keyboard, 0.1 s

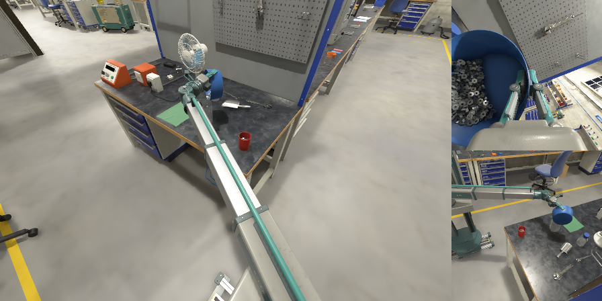R -63 395 930, 54 -10 83, 25 -93 -28, 6. Camera 715, 0 74 67, 100 0 0

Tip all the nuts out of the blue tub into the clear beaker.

> a1 l1 x6
